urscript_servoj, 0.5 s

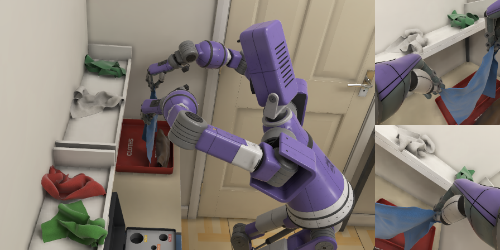R joints 115 66 -70 103 71 -65 28, 594 -287 313, 14 3 -99, 97 18 15, 0, tips 12 45 123, 21 50 126, 2 49 127, -13 46 122. L joints 143 14 -109 102 60 -55 108, 556 -113 289, 10 -34 -94, -99 3 -12, 0, tips 14 -50 123, 24 -52 126, 4 -51 126, -13 -47 122. Torso joints 375. Base. Camera 241 1267 1305, 10 -80 -59, -98 -19 9
servoj([2.0048, 1.1571, -1.2136, 1.7986, 1.2416, -1.1257, 0.4869]) # right
rq_move(255) # right
set_thumb([0.012, 0.045, 0.123]) # right
set_index([0.021, 0.050, 0.126]) # right
set_middle([0.002, 0.049, 0.127]) # right
set_ring([-0.013, 0.046, 0.122]) # right
servoj([2.5024, 0.2446, -1.9105, 1.7835, 1.0509, -0.9666, 1.8901]) # left
rq_move(255) # left
set_thumb([0.014, -0.050, 0.123]) # left
set_index([0.024, -0.052, 0.126]) # left
set_middle([0.004, -0.051, 0.126]) # left
set_ring([-0.013, -0.047, 0.122]) # left
set_torso([0.375])
set_base([0.000, 0.000, 0.0000])

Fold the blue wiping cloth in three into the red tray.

servoj([1.9817, 1.1726, -1.2229, 1.7860, 1.1346, -1.1518, 0.6273]) # right
set_thumb([0.020, 0.077, 0.106]) # right
set_index([0.019, 0.028, 0.115]) # right
set_middle([0.006, 0.037, 0.120]) # right
servoj([2.5402, 0.1318, -1.9102, 1.6854, 1.1285, -1.0403, 1.8022]) # left
set_thumb([0.018, -0.077, 0.110]) # left
set_index([0.019, -0.034, 0.118]) # left
set_middle([0.005, -0.041, 0.120]) # left
set_base([0.000, 0.000, 0.0001])
